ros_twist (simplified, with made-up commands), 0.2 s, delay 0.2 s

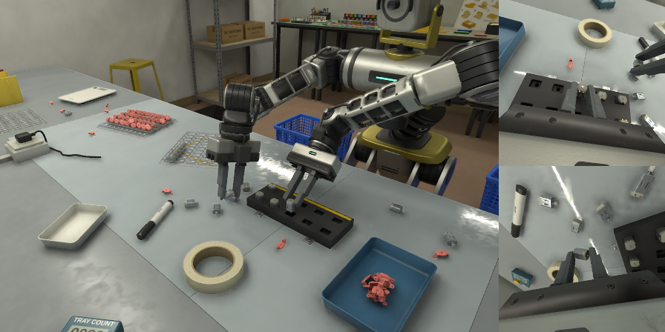R 610 -125 69, 30 9 -95, -93 24 -27, 28. L 524 -9 59, 77 0 -64, 1 -100 0, 18. Base. Camera 1046 352 486, -64 -60 -48, -68 73 -2

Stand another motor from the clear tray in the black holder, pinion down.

right_twist: {linear: {x: 0.001, y: 0.002, z: 0.000}, angular: {x: 0.00, y: 0.00, z: 0.00}}
right_gripper: {position: 0.000}
left_twist: {linear: {x: -0.002, y: 0.001, z: -0.001}, angular: {x: -0.01, y: 0.03, z: -0.01}}
left_gripper: {position: 0.000}
cmd_vel: {linear: {x: 0.000, y: 0.000}, angular: {z: 0.00}}
